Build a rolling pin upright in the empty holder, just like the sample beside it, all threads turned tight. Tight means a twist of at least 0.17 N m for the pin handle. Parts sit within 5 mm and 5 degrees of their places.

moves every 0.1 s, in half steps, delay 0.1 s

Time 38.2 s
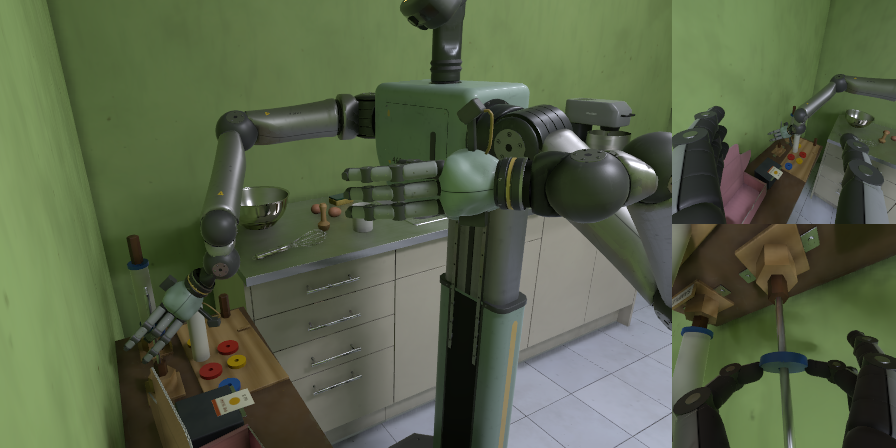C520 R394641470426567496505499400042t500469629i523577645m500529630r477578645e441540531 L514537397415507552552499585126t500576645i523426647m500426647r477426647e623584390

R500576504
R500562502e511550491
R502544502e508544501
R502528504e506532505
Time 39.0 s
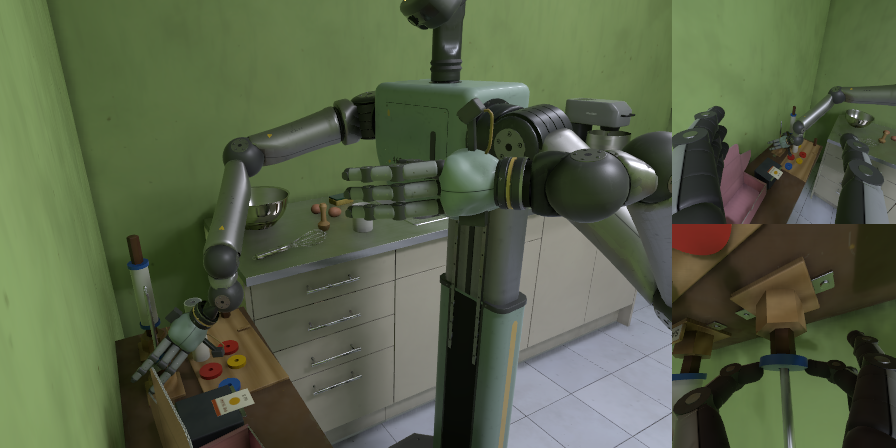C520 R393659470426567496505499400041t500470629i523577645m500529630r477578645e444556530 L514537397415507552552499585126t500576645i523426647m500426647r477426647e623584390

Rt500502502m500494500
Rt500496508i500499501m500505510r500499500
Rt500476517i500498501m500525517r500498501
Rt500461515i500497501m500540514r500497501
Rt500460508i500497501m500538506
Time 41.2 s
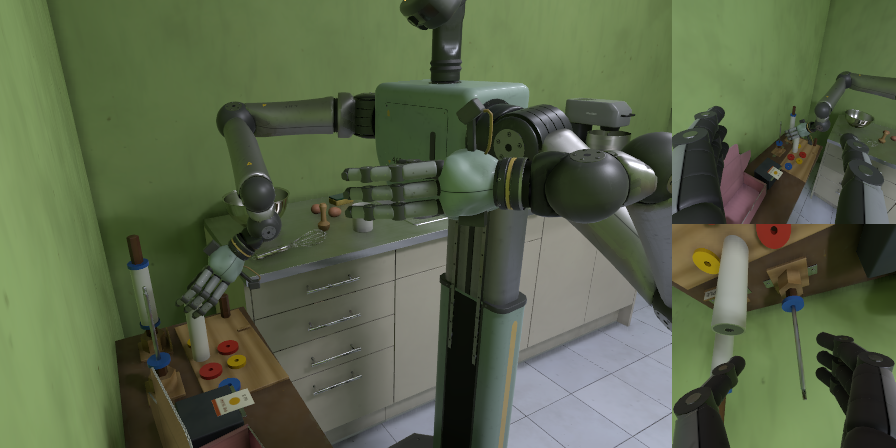C520 R416624484426564482523500403080t500446645i523543647m500544647r477543647e438536551 L514537397415507552552499585126t500576645i523426647m500426647r477426647e623584390

R514522576t500510500m500496500e505508569
R505522547t500501500i500499500m500499500r500499500e505508547
R502514522t500506500i500495500m500495500r500495500e504504523
Rt500501500i500499500m500499500r500499500e501502508
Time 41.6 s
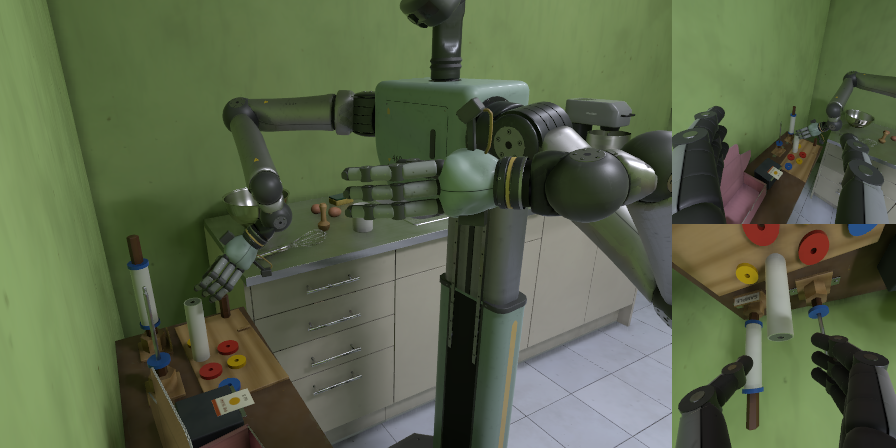C520 R419627500426564482524500403067t500455645i523539647m500540647r477539647e439536566 L514537397415507552552499585126t500576645i523426647m500426647r477426647e623583390

Rt500505500m500499500r500499500
Rt500504500i500499500m500498500r500498500
Rt500513498i500494499m500493499r500494499
Rt500502500i500501500m500500499r500501500
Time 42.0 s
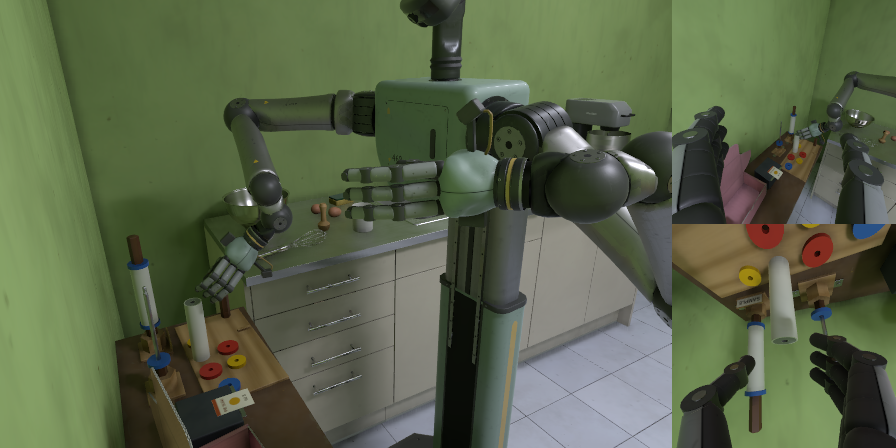C520 R419628501426564482524500403062t500458645i523537647m500538647r477538647e439536567 L514537397415507552552499585126t500576645i523426647m500426647r477426647e623583390

Rm500502500r500502500
hold
R502500500t500498500
hold
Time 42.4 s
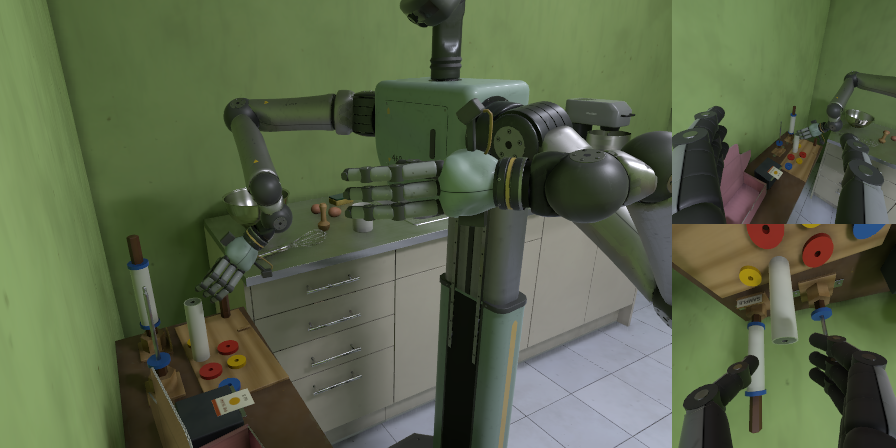C520 R419628501426564482524500403058t500461645i523537647m500537646r477537647e439536567 L514537397415507552552499585126t500576645i523426647m500426647r477426647e623583390

hold
hold
R492514499
R482532496e504512519
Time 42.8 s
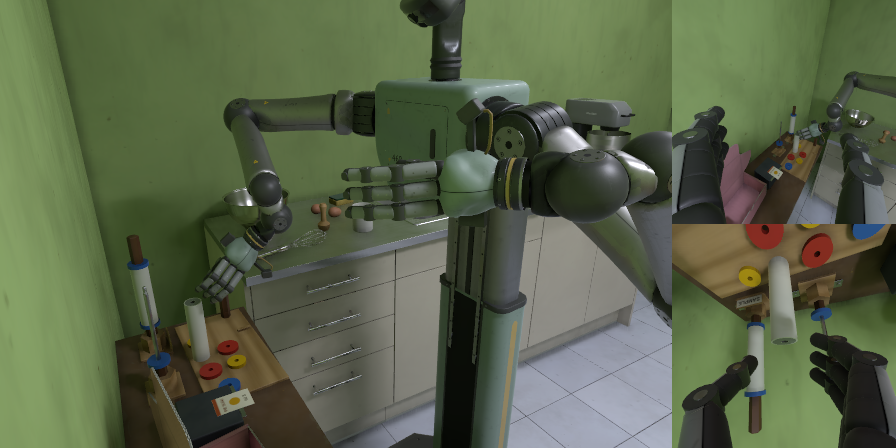C520 R419628501426564482524500403060t500460645i523538647m500538647r477538646e439537567 L514537397415507552552499585126t500576645i523426647m500426647r477426647e623583390

R474550495e505520527 Le502498496
R470560497498498500500e506522517
R472560497e501522508
R476548495e502520498
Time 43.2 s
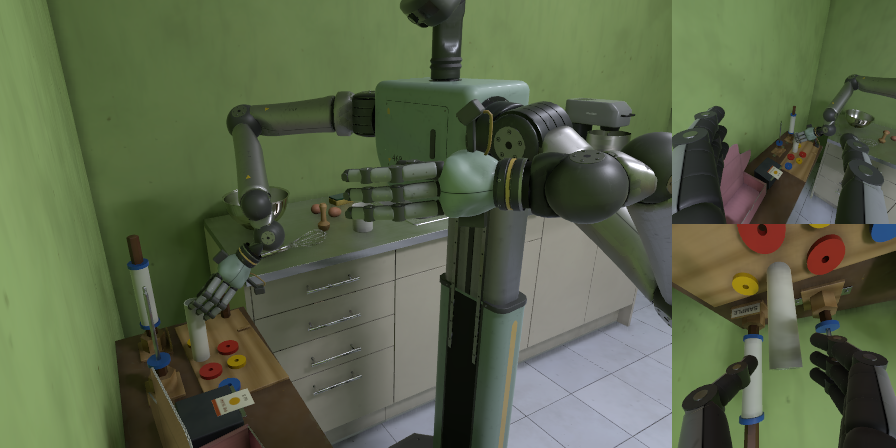C520 R413640500426565482524500403060t500460645i523538647m500538647r477538646e439541570 L514537397415507552552499585126t500576645i523426647m500426647r477426647e623583390

R484542496e500522496
R490532497e502522498
R496518500
hold
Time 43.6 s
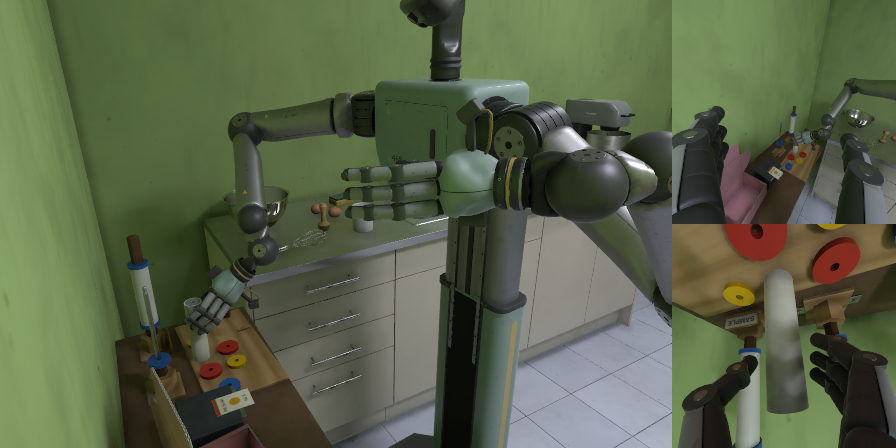C520 R409649498426565482524500403060t500460645i523538647m500538647r477538646e440546570 L514537397415507552552499585126t500576645i523426647m500426647r477426647e623583390

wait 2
Rt500502500i500498500m500498500r500498500
Rt500505500i500495500m500495500r500495500
Rt500509500i500491500m500491500r500491500
Rt500511500i500489500m500489500r500489500
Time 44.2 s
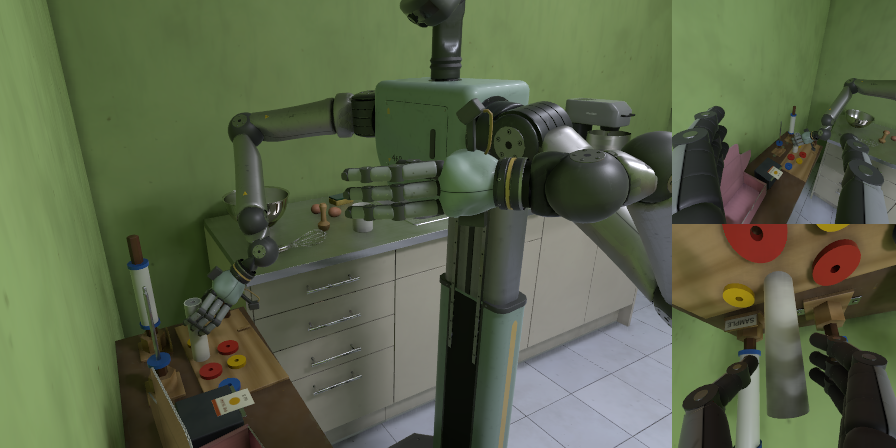C520 R410649498426565481525500403057t500461645i523536647m500536647r477536647e440546570 L514537397415507552552499585126t500576645i523426647m500426647r477426647e623583390

Rt500512500i500488500m500488500r500488500
Rt500512500i500488500m500489500r500489500
Rt500502500i500499500m500498500r500499500
Rt500505498i500500499m500497498r500500499
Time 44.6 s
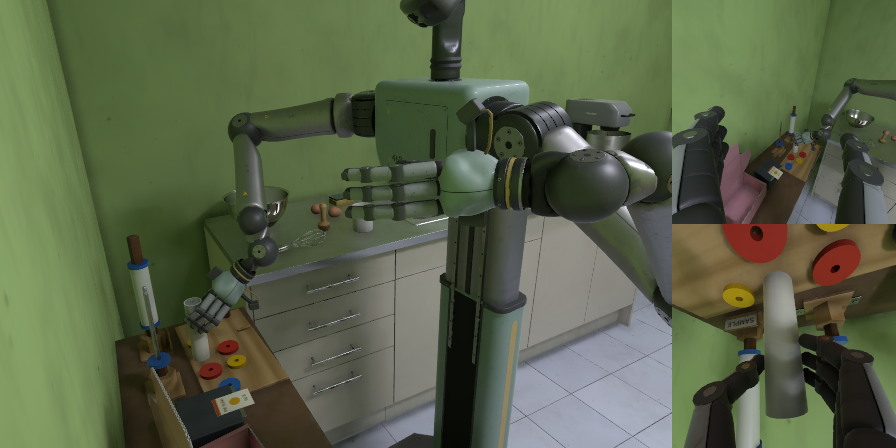C520 R410649498426565481525500403036t500472645i523524647m500526647r477523647e440546570 L514537397415507552552499585126t500576645i523426647m500426647r477426647e623583390

R500500502t500509497i500498499m500494498r500499499
Rt500511497i500496499m500493498r500497499
Rt500511497i500493499m500491498r500495499
Ri500493498m500490498
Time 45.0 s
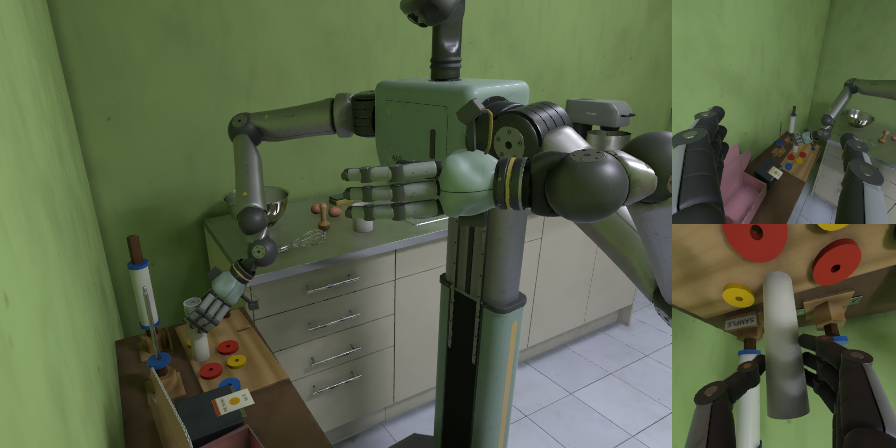C520 R409649498426565481525500403035t500474644i523525646m500527647r477522646e440546570 L514537397415507552552499585126t500576645i523426647m500426647r477426647e623583390

Rt500511497
hold
hold
R500480502e506506521
R498458500500498500500e510504539
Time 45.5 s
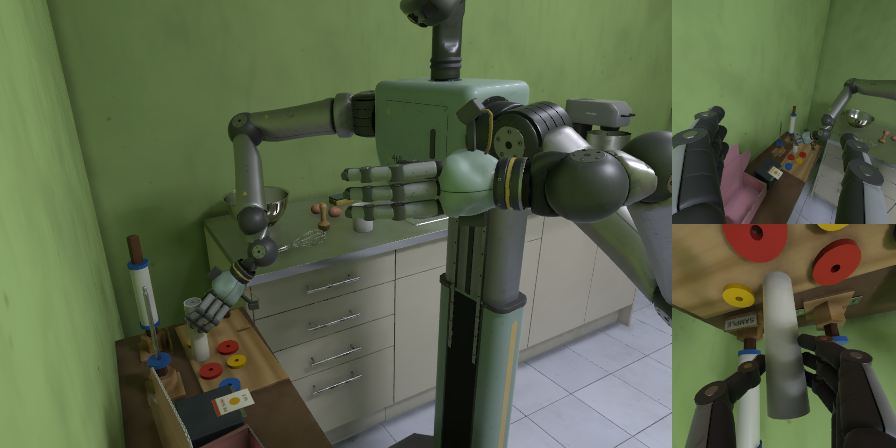C520 R409649498426565481525500403034t500474645i523524646m500526647r477520646e440546570 L514537397415507552552499585126t500576645i523426647m500426647r477426647e623583390

R492432495500492498500
R491410489502482496500
R486390482505472494500
R482380478505464494500e518430554
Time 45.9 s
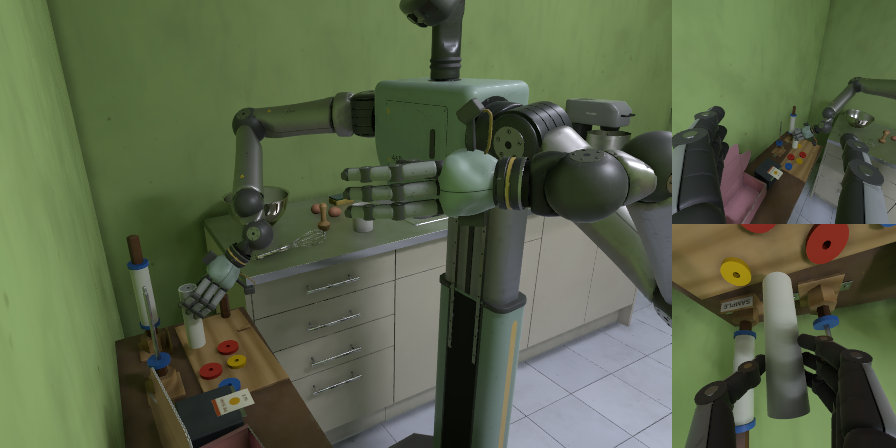C520 R408636497429566477531500405034t500474645i523524646m500526647r477520646e442543580 L514537397415507552552499585126t500576645i523426647m500426647r477426647e623583390

R480380476503458494500e520434556
R481384472503454494500e525448551
R479382468502454496500e524458541
R479384466500454498500e516462522
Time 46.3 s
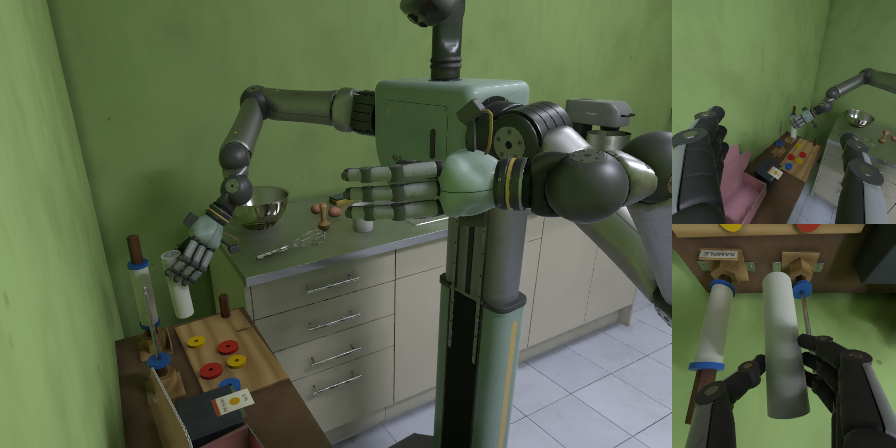C520 R404610491442570459558501419034t500474645i523524646m500526647r477520646e447529592 L514537397415507552552499585126t500576645i523426647m500426647r477426647e623583390

R478388457498456500500e509462507
R477392451498460500500
R475414447498468500500
R475442449498476502500
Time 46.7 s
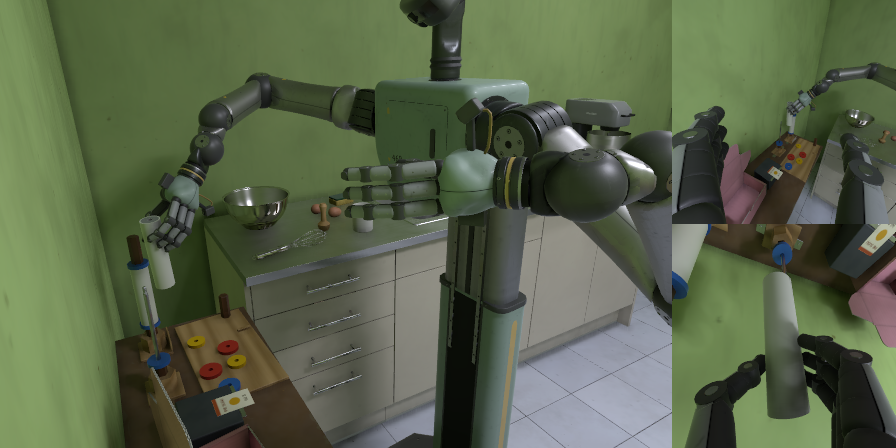C520 R399586481459571443581500442034t500474645i523524646m500526647r477520646e449521594 L514537397415507552552499585126t500576645i523426647m500426647r477426647e623583390

R478476459498484502500
R485504474498492500500
R491510491500496500500
hold
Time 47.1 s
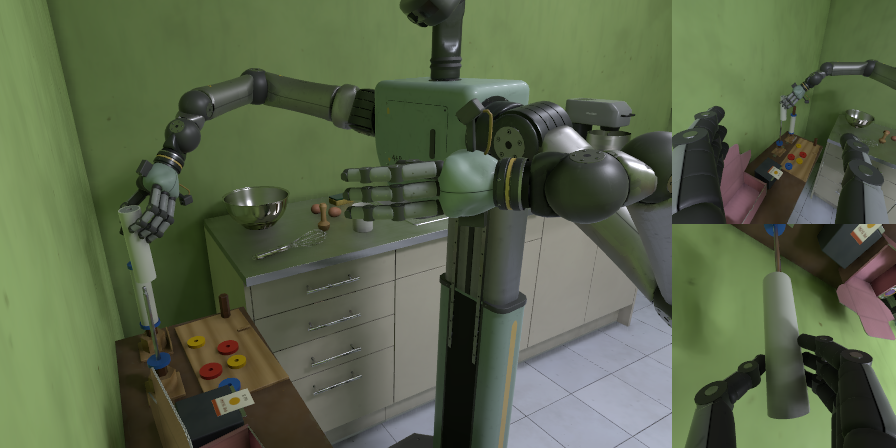C520 R394580472466570437588500453034t500474645i523524646m500526647r477520646e446519588 L514537397415507552552499585126t500576645i523426647m500426647r477426647e623583390

hold
hold
R504498502498500500500
R504500500494500501500
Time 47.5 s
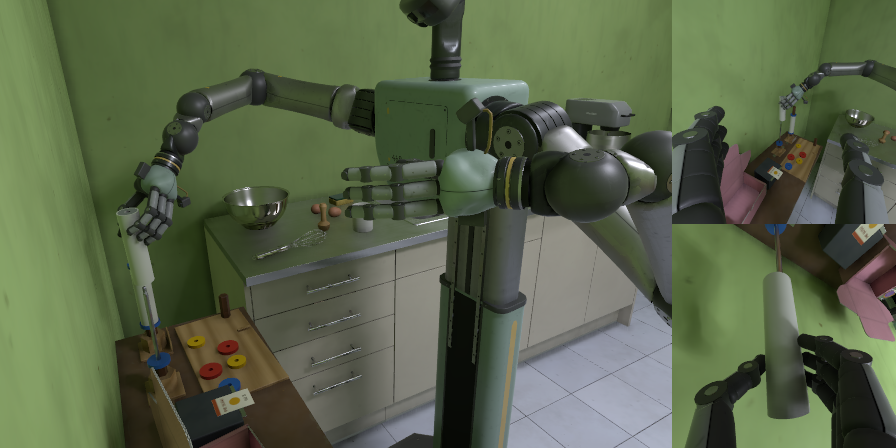C520 R394581472467570437589500454034t500474645i523524646m500526647r477520646e446519587 L514537397415507552552499585126t500576645i523426647m500426647r477426647e623583390

R504502502492500501500
R504502504492500501500
R504502502492500501500
R504506502494500499500
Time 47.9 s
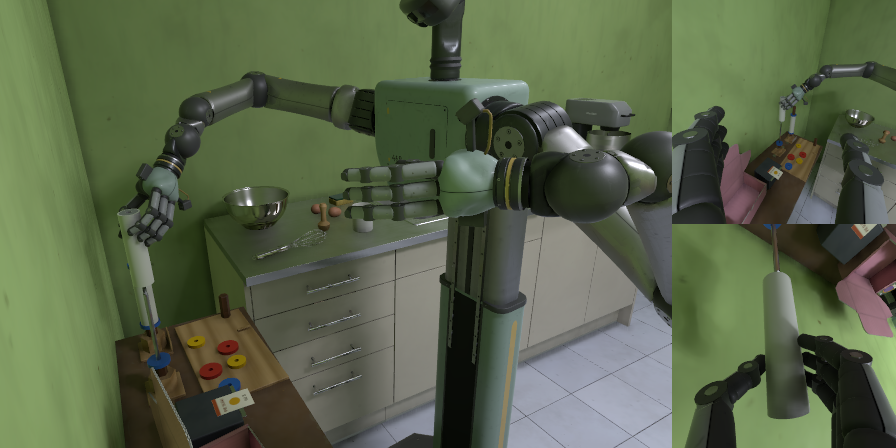C520 R394581471467567433589498454034t500474645i523524646m500526647r477520646e447521589 L514537397415507552552499585126t500576645i523426647m500426647r477426647e623583390

R504506502
R502506500
R502508500
R502508502
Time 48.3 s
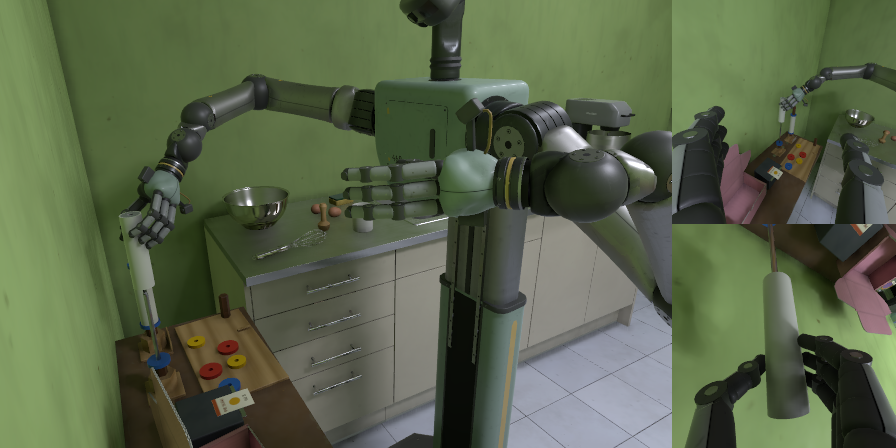C520 R394583471467565432589497454034t500474645i523524646m500526647r477520646e447523590 L514537397415507552552499585126t500576645i523426647m500426647r477426647e623583390

R502506502
R502506502
R502506502
hold
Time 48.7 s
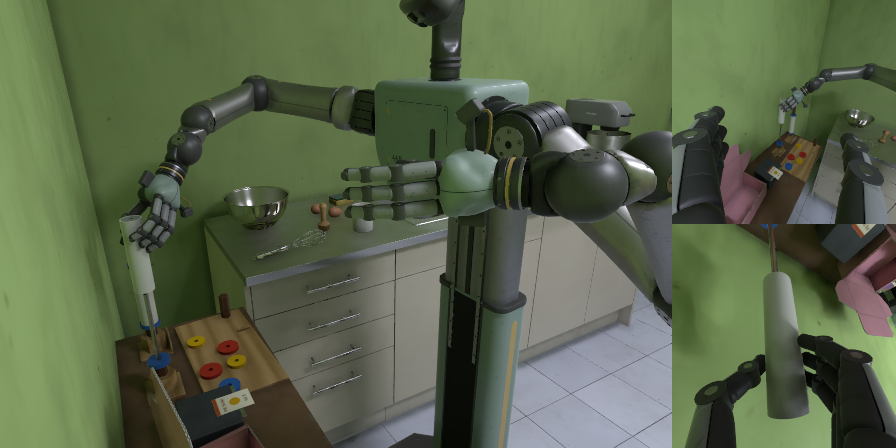C520 R394585471467565432589497454034t500474645i523524646m500526647r477520646e446523590 L514537397415507552552499585126t500576645i523426647m500426647r477426647e623583390

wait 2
Ri500494499m500489497
R502498504
R502500504
R502504502
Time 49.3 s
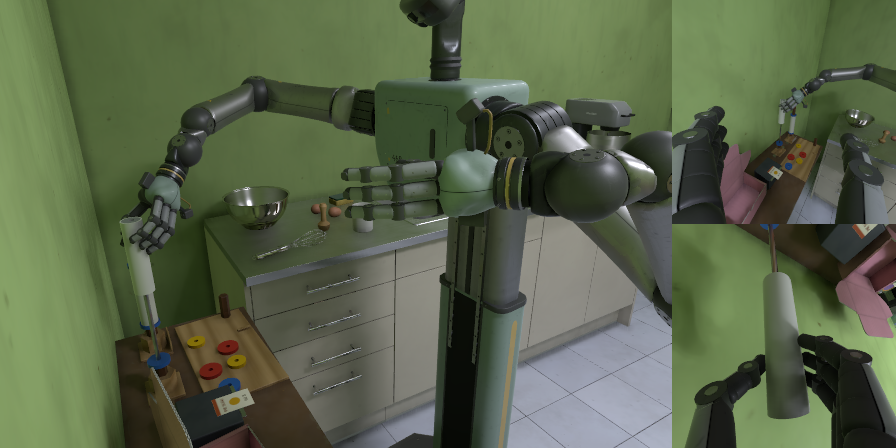C520 R394585471467565432589497454034t500474645i523524647m500526647r477520646e446524590 L514537397415507552552499585126t500576645i523426647m500426647r477426647e623583390

R502508502
R502510502e498498496
R502510502
R502506500
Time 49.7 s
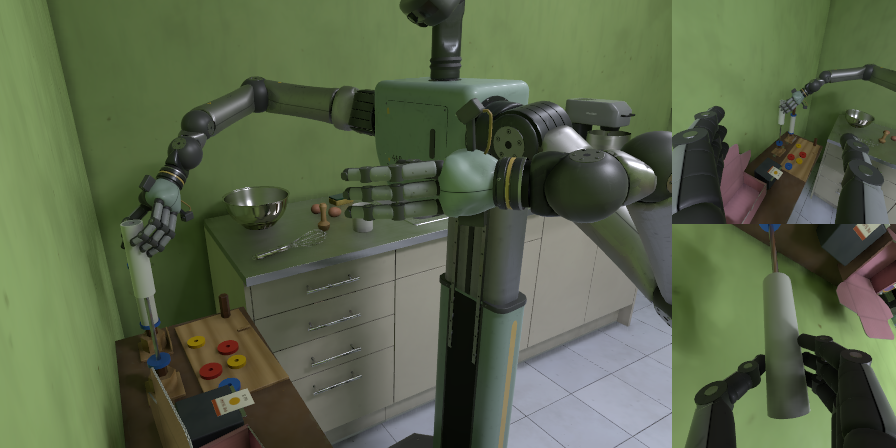C520 R394588472467565432589497454034t500474645i523524647m500526647r477520646e446524590 L514537397415507552552499585126t500576645i523426647m500426647r477426647e623583390

R502506502
hold
hold
hold
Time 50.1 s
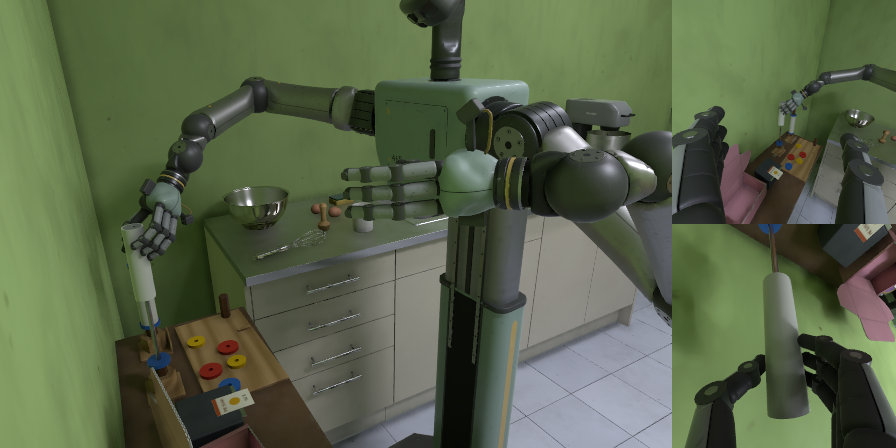C520 R394589471467565432589497454034t500474645i523524647m500526647r477520646e446524590 L514537397415507552552499585126t500576645i523426647m500426647r477426647e623583390

R502514502
R502534502
R502556502
R500568502
R502580502e490532483
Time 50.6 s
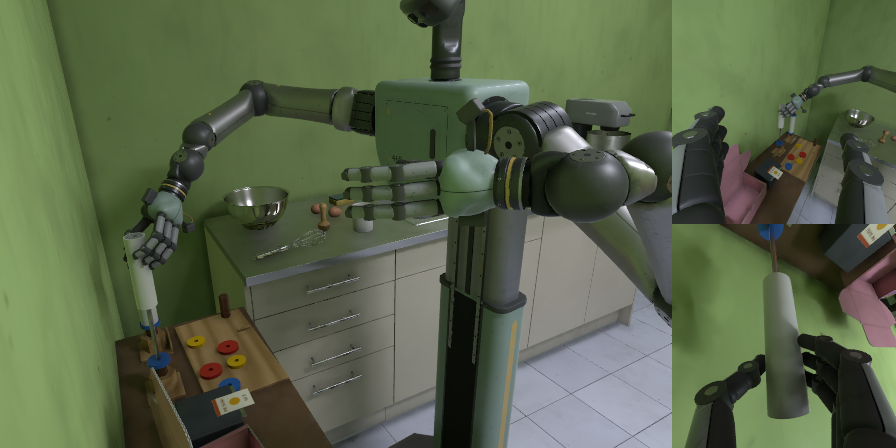C520 R394596471467565432589497454034t500474645i523524647m500526647r477520646e445528589 L514537397415507552552499585126t500576645i523426647m500426647r477426647e623583390

R502578502e490532481
R502580502e490532479
R502580502e492536479
R502570502e492536477
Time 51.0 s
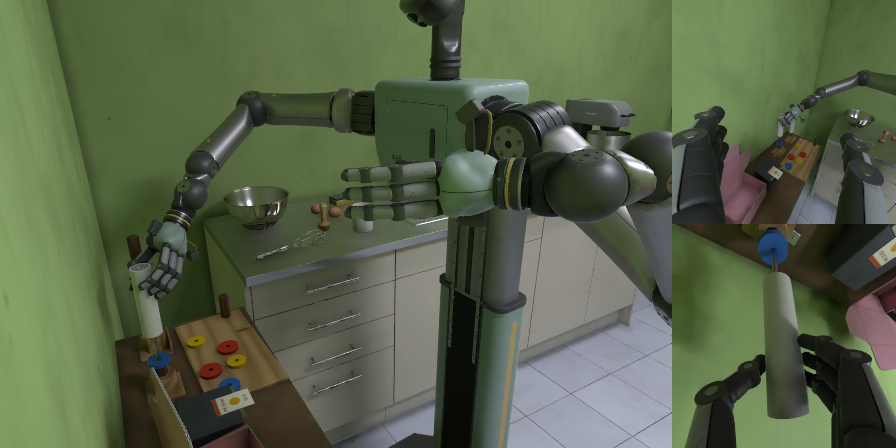C520 R394614471467565432589497454034t500474645i523524647m500526647r477520646e444534585 L514537397415507552552499585126t500576645i523426647m500426647r477426647e623583390

R502558502e494528481
R502542502
R504528502
R502508502
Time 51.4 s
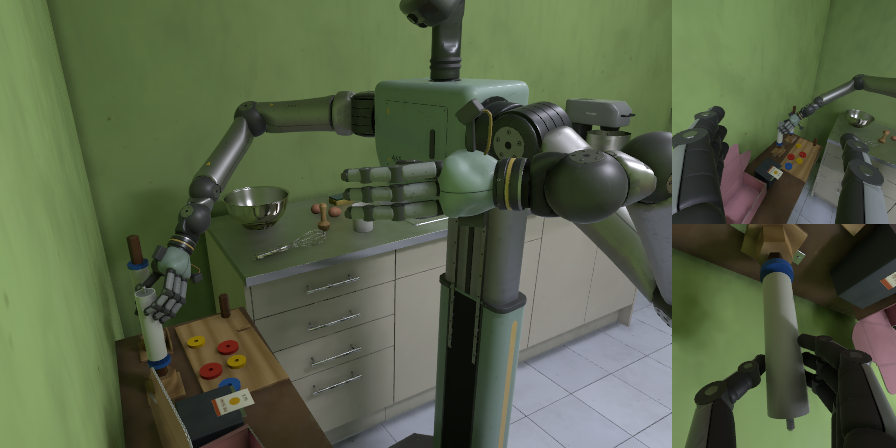C520 R394628472467565432589497454034t500474645i523524647m500526647r477520646e442541582 L514537397415507552552499585126t500576645i523426647m500426647r477426647e623583390

hold
hold
hold
R502498500t500508499i500498500m500492499r500502501
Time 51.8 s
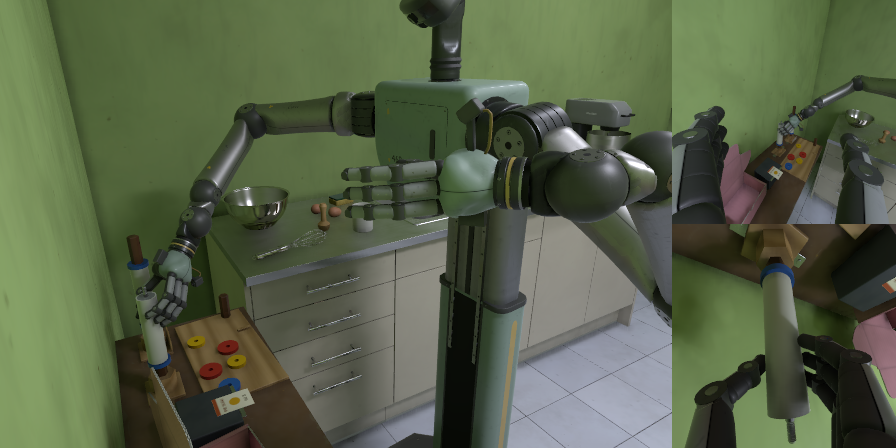C520 R394629472467565432589497454034t500474645i523524647m500526647r477520646e442542582 L514537397415507552552499585126t500576645i523426647m500426647r477426647e623583390

Rt500496504i500518504m500506503r500515505
Rt500473506i500550499m500522504r500554500
Rt500456502i500563490m500540501r500566491
Rt500458498i500555484m500541497r500558484
Rt500471495i500532485
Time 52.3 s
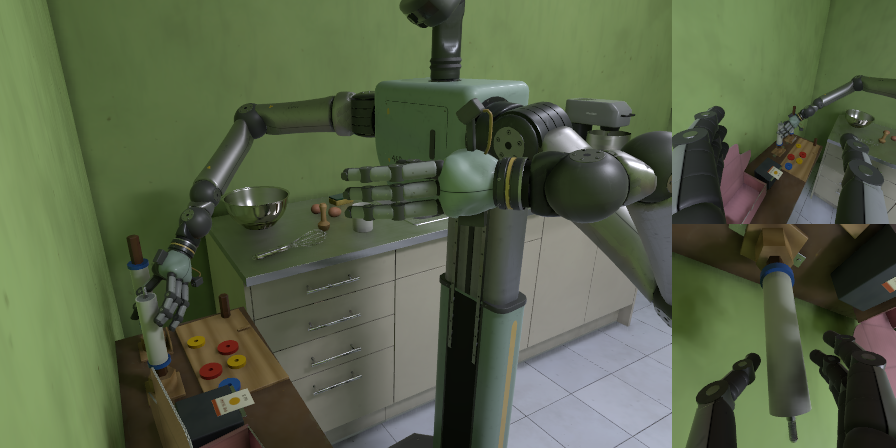C520 R394629471467565432589497454073t500455651i523565649m500546651r477564649e442542582 L514537397415507552552499585126t500576645i523426647m500426647r477426647e623583390

Rt500485495i500515491r500516490
Rt500492497i500510492r500511492
Rt500494497r500508493
R507494509502500502500t500500499m500498500
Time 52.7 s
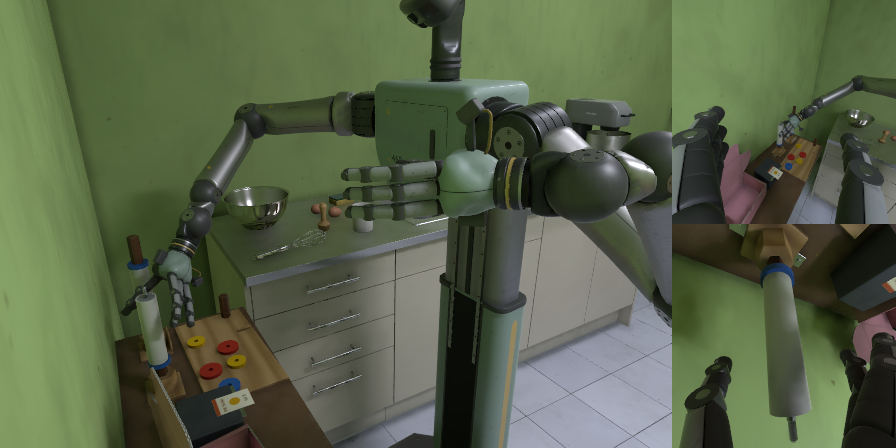C520 R394629471467565432589497454126t500428646i523598633m500573647r477598633e442542582 L514537397415507552552499585126t500576645i523426647m500426647r477426647e623583390

R518484520508496503500t500505500m500494500
R541484534519486506500t500509500i500501499m500491500
R567496547531476511500t500511499m500490499
R588520545543466513500t500510499m500490499
